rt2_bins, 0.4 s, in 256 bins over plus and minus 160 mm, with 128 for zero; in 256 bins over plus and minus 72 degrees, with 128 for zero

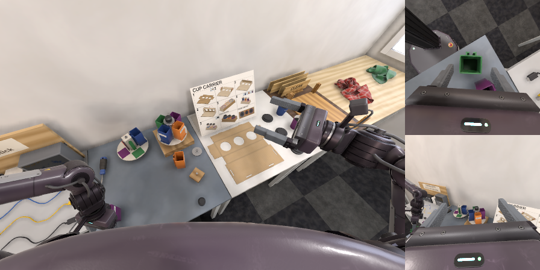R 400 -175 496, 55 83 -7, 83 -55 4, 110. L 162 362 124, -40 8 -91, 19 98 1, 80. Base. Camera 125 0 791, 58 -1 -81, -1 -100 0

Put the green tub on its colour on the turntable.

0 128 128 128 128 128 128 0 126 128 128 128 128 131 69 128 128 128
